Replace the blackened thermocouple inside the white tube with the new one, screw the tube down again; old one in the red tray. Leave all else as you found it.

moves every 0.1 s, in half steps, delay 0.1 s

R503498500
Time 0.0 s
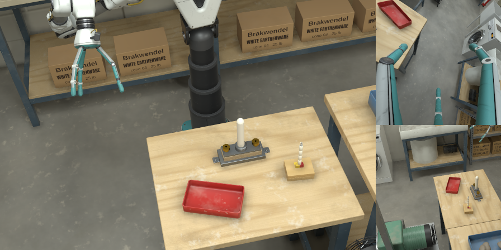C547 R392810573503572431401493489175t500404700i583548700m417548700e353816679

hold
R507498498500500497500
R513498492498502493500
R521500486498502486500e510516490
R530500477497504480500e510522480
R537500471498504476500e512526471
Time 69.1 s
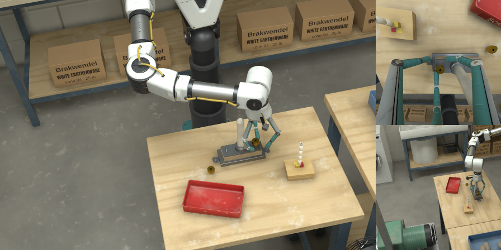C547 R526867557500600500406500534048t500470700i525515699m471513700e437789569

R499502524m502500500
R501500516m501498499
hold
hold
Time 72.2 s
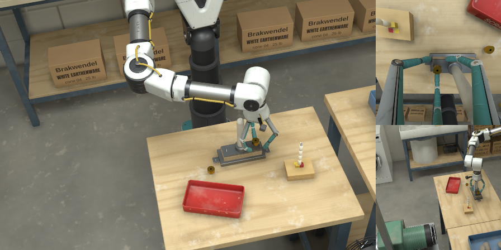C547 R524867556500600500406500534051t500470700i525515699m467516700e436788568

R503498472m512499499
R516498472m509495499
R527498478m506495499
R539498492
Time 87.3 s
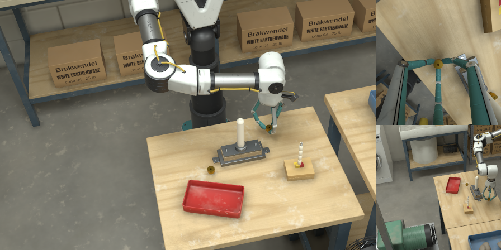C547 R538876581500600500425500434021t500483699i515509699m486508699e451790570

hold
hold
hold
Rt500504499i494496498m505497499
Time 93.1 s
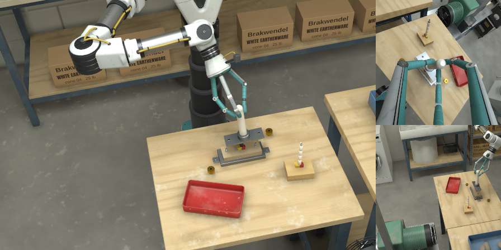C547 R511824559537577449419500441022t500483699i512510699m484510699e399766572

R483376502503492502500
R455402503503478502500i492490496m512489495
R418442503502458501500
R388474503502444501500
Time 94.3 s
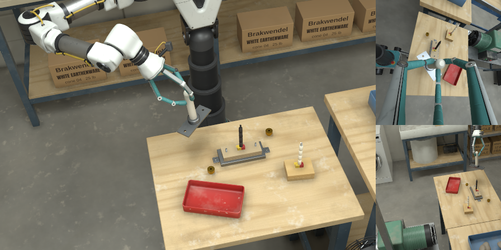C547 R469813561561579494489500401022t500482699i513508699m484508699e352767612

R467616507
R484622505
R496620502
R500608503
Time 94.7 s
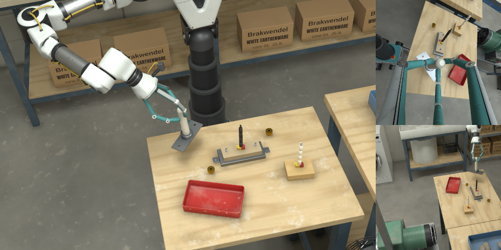C547 R463833561562579496493500400022t500482699i513508699m484508699e349771618

R501590506
R501562506i495490497m509488496
R502532504
hold
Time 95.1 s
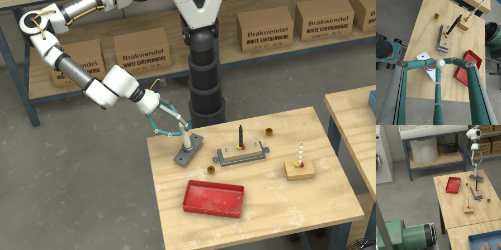C547 R463848561561579496493500400022t500482699i514508699m484508699e349774617

hold
hold
hold
hold
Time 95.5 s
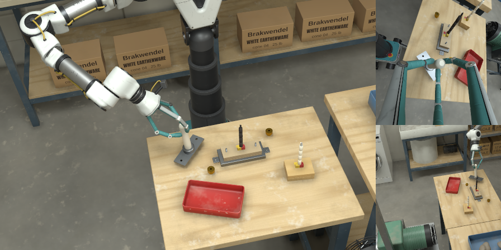C547 R463849561561579496493500400022t500482699i514508699m484508699e349775617

hold
R505504504494500508500
R506514505489500514500e506494489
R506522505489500514500
R503522502
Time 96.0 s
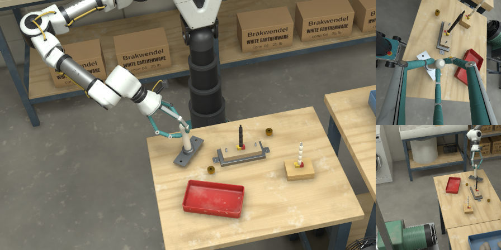C547 R463851561558581494493497400022t500482699i514507699m484508699e350775616

hold
R500506503
Rt499515495i495491497
hold
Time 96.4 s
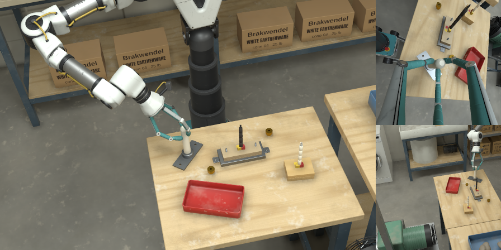C547 R463854561556583491493494400022t500481699i514507699m484508699e351775615

hold
R500496503
hold
hold
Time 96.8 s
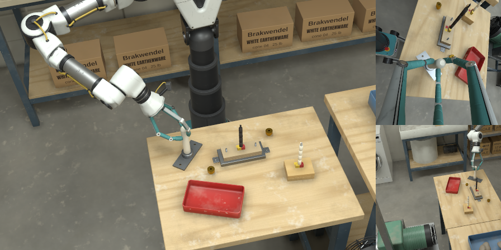C547 R463854561556583491493494400022t500482699i515507699m485508699e351775615

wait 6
Rt500508498i497496499m504494498
Rt500499500i500500501m500500501
Ri501500500m499500500
Rt500498500i501500500m498500500
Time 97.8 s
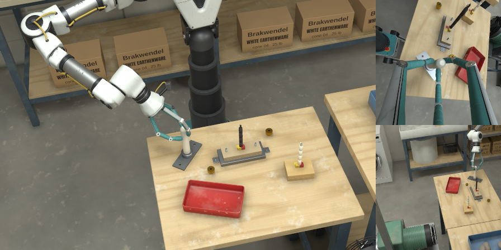C547 R463854561556583491493494400024t500480699i516508700m484509699e351775615

Rt500498500i502501499m498500499
Rt500498500i503501500m497501500
Rt500492500i509505499m493505500
Rt500487500i512508500m488507501
Rt500490500
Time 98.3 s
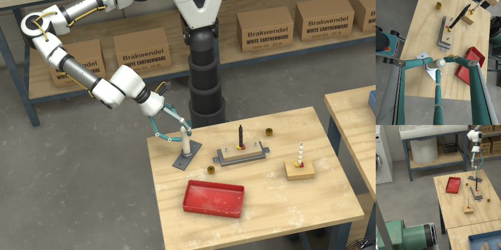C547 R463854561556583491493494400039t500473699i523511699m478512699e351775615

Rm495504500
hold
hold
R502482504m499500500
R502452504497504500500
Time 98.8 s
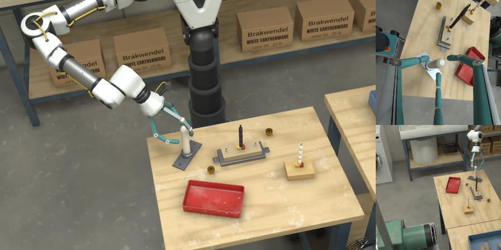C547 R463854561556583491493494400055t500466699i530517700m471517699e351775615

R508418503494508501500
R516394505493510502500
R541400506490514503500
R574426506488522503500
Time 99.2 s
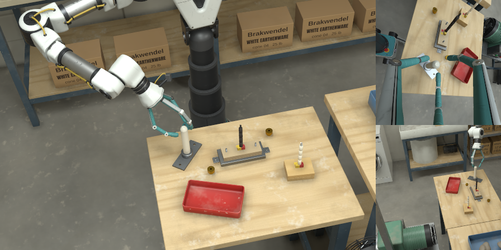C547 R464840561555583486489491401055t500466699i530517700m470517699e350771616

R604456506485528504500
R622478505482530504500e571506396
R629488502480530503500e591506383
R630492503482530501500e615510379
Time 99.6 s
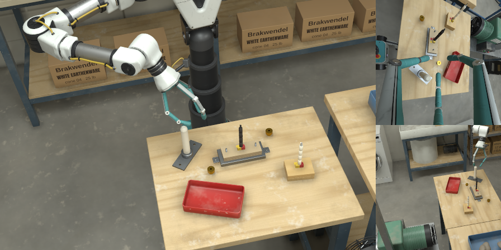C547 R478833560550582473476483404055t500466699i530517700m470517699e358772604

R630498503482530501500e640512378
R628506504480532503500
R612528505483530502500
R583560503487520500500
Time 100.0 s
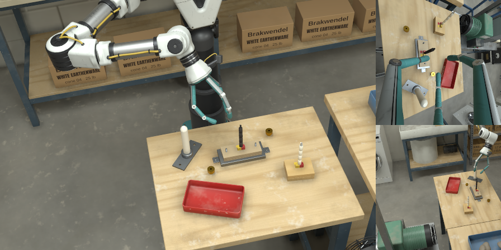C547 R500833560543579456461473412056t500466699i530517700m470517699e382774582

R549590502
R520606503
R505600504
R499584504
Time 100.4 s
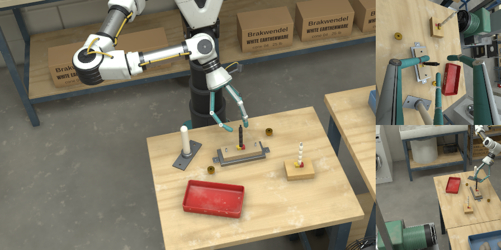C547 R511846559538577448453468418056t500466699i530517700m470517699e398783575

R499558504
R502532504
hold
hold
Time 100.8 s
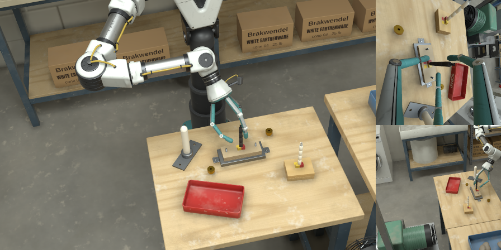C547 R511858559538576448453468418056t500466699i530517700m470517699e397790576

hold
hold
Rt500505500i495498500m504498500
hold
Rt500505500i495497500m504498500
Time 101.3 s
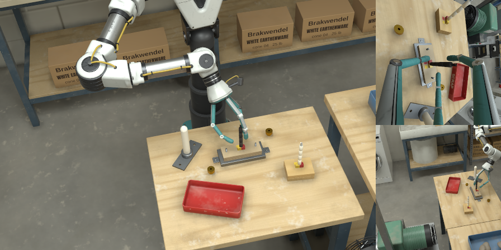C547 R511859559538576448453468418050t500469699i527516700m472516699e398790576

Rt500505500i496497500m504498500
Rt500505500i496497500m504498500
Rt500505500i495497500m504498500
Rt500504500i495498500m504498500
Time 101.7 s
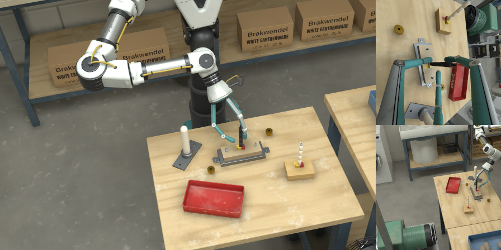C547 R511859559538576448453468418038t500475699i522512700m477513699e398790576

Rt500504500i495498500m504498500
Rt500504500i495497500m503498500
Rt500504500i496497500m503498500
Rt500504500i496497500m503498500
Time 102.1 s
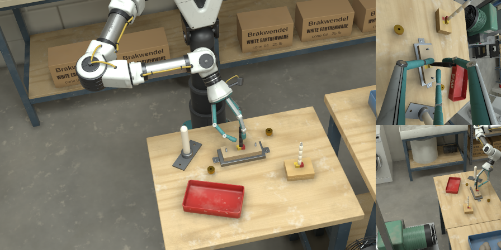C547 R511859559538576448453468418026t500481699i515509700m481511699e398790576

R500498503t500504500i496497500m503498500
Rt500504500i495498500m503498500
Rt500504500i495498500m503498500
Rt500504500i495498500m503498500
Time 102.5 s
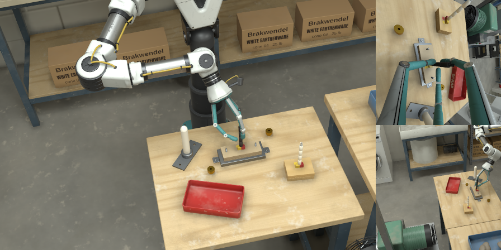C547 R511859559538576448453468418016t500486699i510506700m485509699e398790576

Rt500505500i495497499m503498500
Rt500505500i495497499m503498500
Rt500502499i497497498m503498499
Rt500505498i492495497m508495497
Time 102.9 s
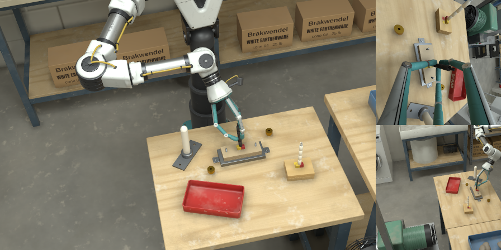C547 R511859559538576448453468418009t500490700i507504700m487508700e398790576

hold
Rt500505498i493497497
hold
R503486502m508495497
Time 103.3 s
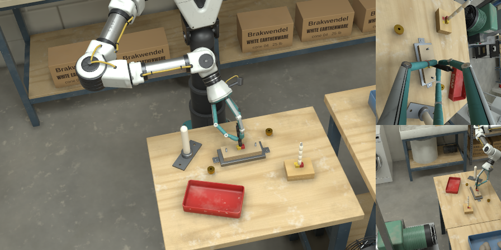C547 R511859559538576448453468418007t500490699i505503699m487507699e398790576

R503464502i494498498
R499442492500498500500m509495497
R492432474500494500500
R483440450500490500500i494499498
